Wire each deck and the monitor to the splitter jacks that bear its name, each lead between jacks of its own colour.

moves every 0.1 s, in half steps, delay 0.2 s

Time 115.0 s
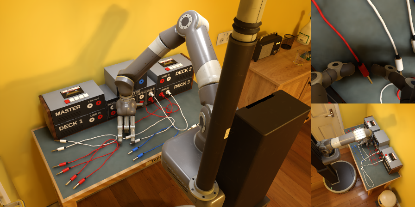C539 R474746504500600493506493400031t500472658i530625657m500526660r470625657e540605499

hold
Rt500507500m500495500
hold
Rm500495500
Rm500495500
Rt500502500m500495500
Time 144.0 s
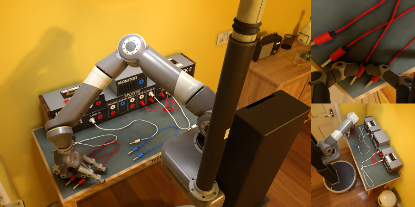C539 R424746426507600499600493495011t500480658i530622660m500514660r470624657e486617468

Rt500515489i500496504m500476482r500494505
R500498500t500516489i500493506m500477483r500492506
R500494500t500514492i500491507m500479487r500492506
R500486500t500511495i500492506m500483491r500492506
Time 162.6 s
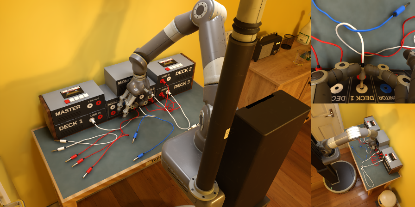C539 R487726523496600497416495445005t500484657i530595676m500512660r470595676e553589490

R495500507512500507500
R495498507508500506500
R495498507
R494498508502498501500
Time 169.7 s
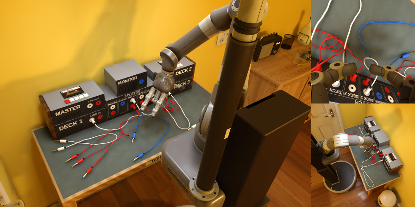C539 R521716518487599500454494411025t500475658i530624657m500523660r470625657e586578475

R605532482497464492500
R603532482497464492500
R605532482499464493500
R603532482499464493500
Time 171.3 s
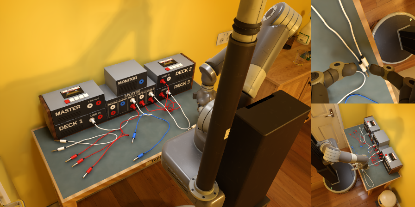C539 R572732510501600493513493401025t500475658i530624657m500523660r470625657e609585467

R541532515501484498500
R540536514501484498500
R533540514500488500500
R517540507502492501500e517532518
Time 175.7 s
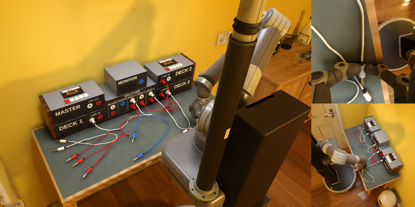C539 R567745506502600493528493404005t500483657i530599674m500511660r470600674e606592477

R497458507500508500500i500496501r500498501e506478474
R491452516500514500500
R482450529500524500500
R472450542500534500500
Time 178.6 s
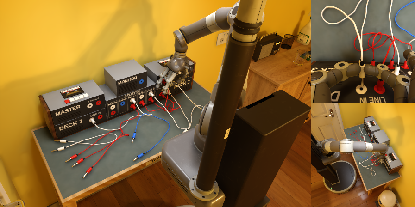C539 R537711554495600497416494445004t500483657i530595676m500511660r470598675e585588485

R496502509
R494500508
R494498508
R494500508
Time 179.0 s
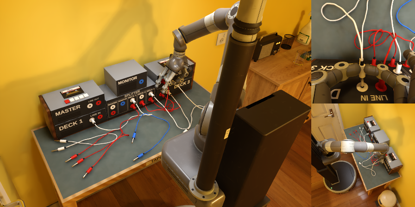C539 R536711556495600497416494445004t500483657i530595676m500511660r470598675e583590487

R494500508
R494498508
R495498507501496498500
R495500507501490498500
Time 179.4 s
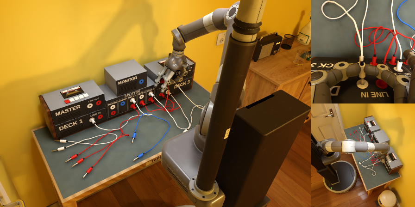C539 R534711558495600497417494445004t500483657i530595676m500511660r470598675e582591488

R494500508502490501500e506510507
R492498510501492503500
hold
R498500506
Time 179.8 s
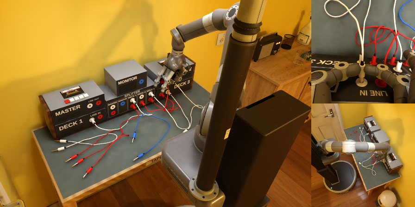C539 R534711559495600497420495440004t500483657i530595676m500511660r470598675e583593489

hold
hold
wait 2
R499498502504498502500t500510495m500484491
R499498502507500503500t500500499m500499500
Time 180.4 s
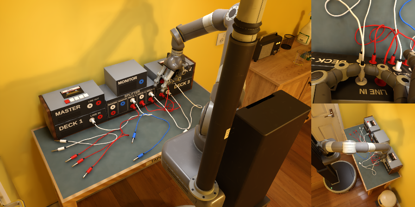C539 R533711559495600497420494440004t500483657i530595676m500511660r470598675e583593490

R501498503508500506500t500498500m500501500
R501500503510500508500t500497500m500502500
R502502501513500512500t500496500m500502499
R501502498516500513500t500494500i500509496m500507499r500508496
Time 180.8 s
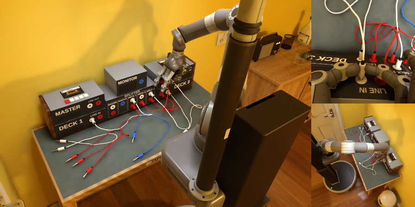C539 R533711560492600502421495439008t500482657i530595676m500513662r470598675e585591488

R506500492t500496500i500516492m500507499r500515491
R511500483t500499500i500521488m500506499r500520487
R513500479i500519488m500502499r500517488
R513500479i500514489m500499500r500512491
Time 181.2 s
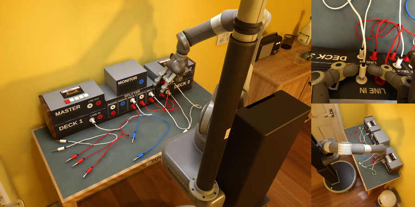C539 R534711558485598511421495439020t500477657i530609669m500520660r470611668e590588483

R508500486i500509493r500507494
Rr500504496
Ri500503497r500503497
Rr500504496
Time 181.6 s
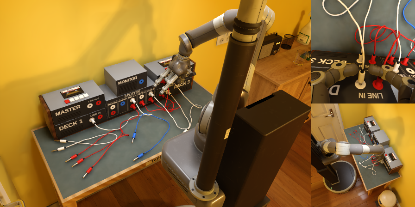C539 R536711555485598511421495439018t500478657i530624658m500520660r470622660e592587481

Rt500504500m500496500r500504496
R499500502m500495500
Rt500504500m500495500
R499500502t500504500m500495500
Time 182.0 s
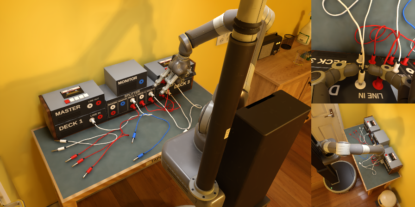C539 R536711555485598510421495439014t500480658i530619662m500517660r470621661e592587481

R497500501m500495500
R497500503t500503500m500495500
Rt500504500m500495500
R499500502t500504500m500495500
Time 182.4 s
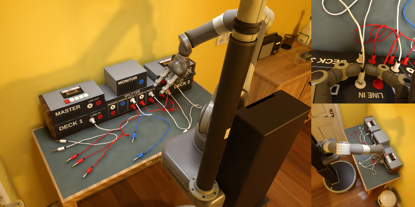C539 R536712556485598510421495439004t500484658i530619662m500511660r470620661e591587482

R498500504t500504500m500499500
R497500507t500499500m500499499
R492500514t500502498i500504496m500495497r500503497
R488498519502498501500t500503498i500501499m500492496r500499500
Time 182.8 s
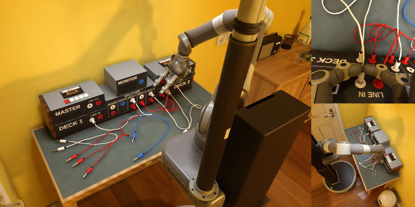C539 R535712556485598510421495439000t500487658i530619662m500510661r470620661e591588482

R484496524i500498502m500491496r500497503
R482496527t500504498i500496503m500491496r500496503
R481496531i500495503m500490495r500496503
R486498523t500505497i500494504r500495504
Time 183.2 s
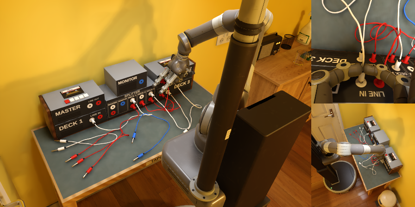C539 R534711558485598510421494439000t500487658i530616665m500509660r470616665e590589484

R491496518i500492505r500493505
R491498516i500492505r500495503
R495498511i500492505
R497498507i500492504
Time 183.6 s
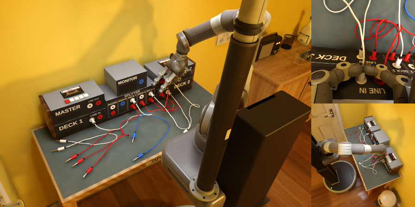C539 R533711559485598510421494439000t500487657i530607670m500509660r470607671e590589484

R498498504
R499498502i500495502r500505497
Ri500495502
hold
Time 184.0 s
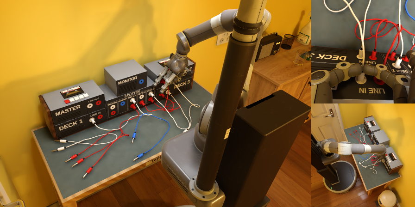C539 R533711559485598511421495439000t500487658i530599674m500509660r470603674e590589484

hold
R501500503t500503498i500501500m500492496r500503498
R502500501t500498499i500513493m500501498r500505496
R503500499t500491501i500520488m500510500r500513489
R505498498t500489502i500524484m500514500r500512491
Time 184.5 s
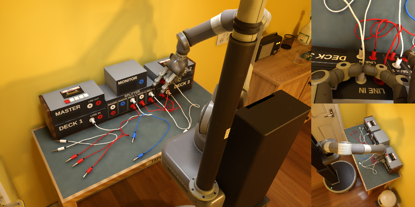C539 R533711559485598511421495438000t500486658i530597675m500509660r470608670e590589483

R507486494t500490500i500519487m500513501r500512491
R506474490500498500500t500494500i500510492
R509466478498492499500i500504496m500502500r500505496
R514466465498482499500t500499500i500501499r500505495
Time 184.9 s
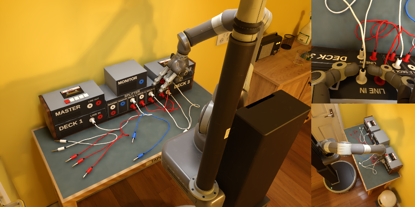C539 R535709558485598511422495438022t500477658i530623659m500521660r470619662e591586481

R516484450497466497500i500503497
R518508436495452496500i500503497
R519528428493444495500i500505496r500503497e535510488
R521540422494440493500i500503497r500503497
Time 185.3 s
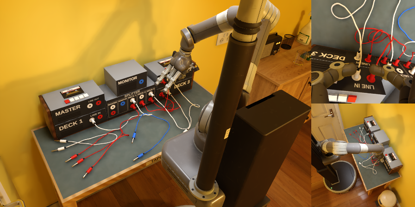C539 R538705549485599507435495424024t500475658i530621660m500523660r470621661e596583475

R523546418496438494500r500503497
R521546416496438494500i500504496r500503497
R521544416497438492500i500503497r500503497
R521544418497438490500i500503497r500506495
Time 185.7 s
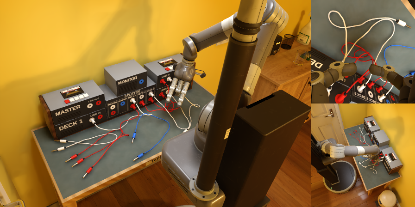C539 R543713531489599497477495403024t500475658i530620661m500522660r470619662e601585473

R521544418499438491500i500503497
R521544418499440493500i500503497
R520538426499448493500i500503497e497500501
R515532437500456494500i500506494e495498502
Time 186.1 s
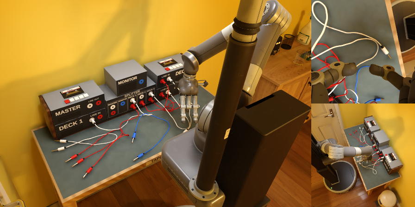C539 R548723512497600493524494403024t500475658i530619662m500522660r470623659e602584472

R511524453502466496500
R507516468502476496500
R504508484499488497500
hold
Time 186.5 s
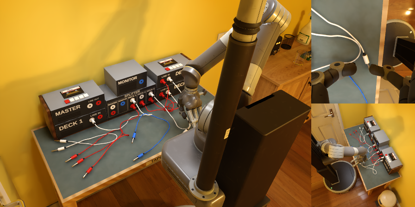C539 R551730500503600494553494415024t500475658i530619662m500522660r470624657e600583472

Ri500506495
hold
R500502500500500500500t500501500
R499516497500494500500
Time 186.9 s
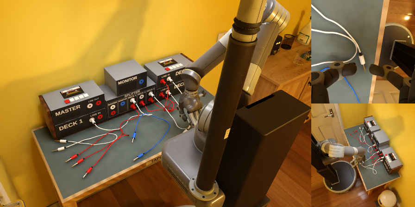C539 R551731499504600494556493417024t500475658i530621661m500522660r470624657e600583472

R499530497500490500500
R497542497500486500500
R496546498500486500500
R498542499501490498500
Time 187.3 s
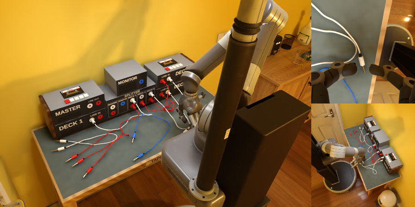C539 R551735498504600494560493420024t500476658i530625657m500522660r470624657e599587477

R500534500e496526526
R498526499
R500516500
R500508500
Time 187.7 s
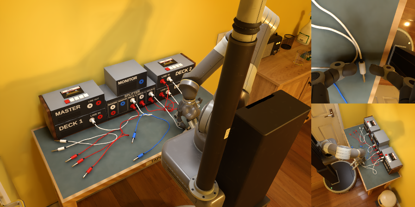C539 R551744498505600494565492424023t500476658i530625657m500522660r470624657e598593483

hold
R501502498500500500500
Rt500499501
Rt500502501m500496500
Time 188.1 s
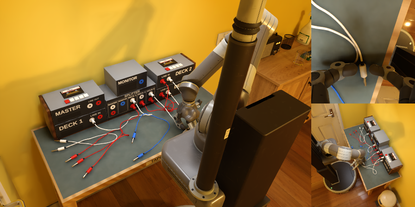C539 R550746498505600495565493424023t500477657i530625657m500522660r470624657e598594484

Rt500504501m500495500
hold
Rt500503501m500495500
Rt500503500m500495500
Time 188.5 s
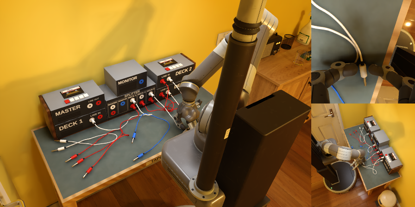C539 R550746498505600495565493424017t500479657i530625657m500519660r470624657e598594484

Rm500495500
Rt500503500m500501500
Rt500504500m500502500
Rt500499500m500499500
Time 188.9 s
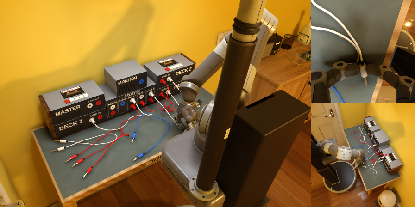C539 R550746498505600495565493424010t500481657i530625657m500514660r470624657e598594484

Rt500502499i500498501m500493497r500499501
Ri500497503m500492497r500497503
Ri500496503r500496503
Rt500503499i500494505m500495498r500496503
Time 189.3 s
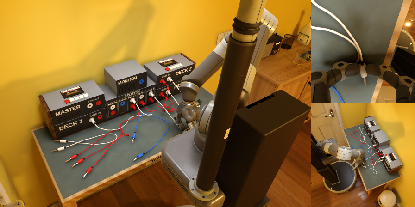C539 R550746498505600495565493424008t500481657i530623658m500513659r470624658e598594484

R501498498t500504499i500495504m500495498r500497502
R501496498i500495504m500494497r500495504
Rt500505498i500496503m500493497r500495504
Rt500506498i500496503m500492496r500495504
